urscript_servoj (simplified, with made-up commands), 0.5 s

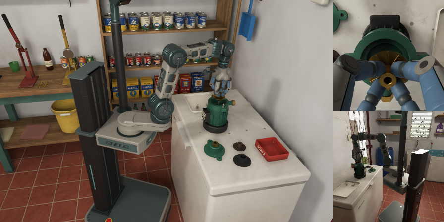R joints -12 -29 8 90 -4 82 -29, 490 277 236, 0 1 -100, 28 96 1, 18, tips 0 -19 157, 18 0 158, 0 17 156, -18 0 157. Torso joints 581. Base. Camera 589 -1018 927, -25 80 -54, 95 31 1
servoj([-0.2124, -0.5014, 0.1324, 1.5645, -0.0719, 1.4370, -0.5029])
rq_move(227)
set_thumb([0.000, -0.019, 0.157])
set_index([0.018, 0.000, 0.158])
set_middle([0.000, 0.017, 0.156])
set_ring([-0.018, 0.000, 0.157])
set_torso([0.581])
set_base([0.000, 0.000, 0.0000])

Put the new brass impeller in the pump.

servoj([-0.2026, -0.5113, 0.1409, 1.5969, -0.0352, 1.4109, -0.5333])
rq_move(250)
set_thumb([0.000, -0.001, 0.146])
set_index([-0.013, 0.001, 0.138])
set_middle([0.000, -0.008, 0.141])
set_ring([0.013, 0.001, 0.137])
set_base([0.000, 0.000, -0.0001])
